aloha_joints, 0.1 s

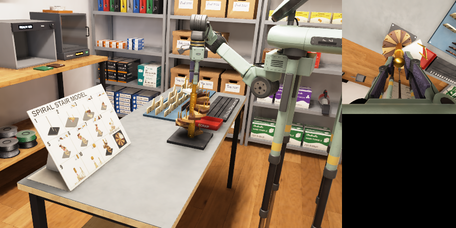R joints 13 118 -63 105 -55 105 70, 480 301 298, 0 0 -100, 56 -83 0, 26. Torso joints 608. Base. Camera -67 1512 604, 45 -83 -34, -87 -49 4
[0.227, 2.066, -1.104, 1.838, -0.952, 1.830, 1.220, 0.22, 0.608, 0.000, 0.000, 0.000]

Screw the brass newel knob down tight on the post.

[0.233, 2.077, -1.113, 1.839, -0.945, 1.819, 1.684, 0.00, 0.608, 0.000, 0.000, 0.000]
